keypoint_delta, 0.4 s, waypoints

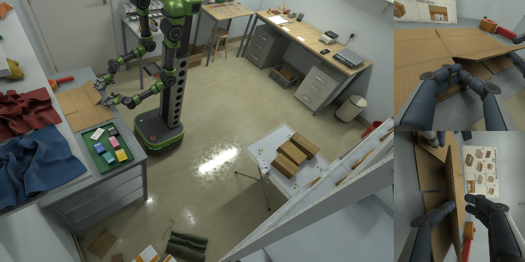R -597 1260 1343, -53 25 -81, -22 -96 -16, 17, tips 0 -16 145, 12 18 146, -12 18 146. L -523 1300 1234, -92 38 -9, -13 -8 99, 0, tips 0 4 143, 12 -4 146, -12 -5 145. Base. Camera 1333, 13 77 62, 99 -16 0

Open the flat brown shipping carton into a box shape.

R494517496509523506502517500t500499500i500500500m500500500 L503507502503506501503506501t500499500i500500500m500499501 B500500500
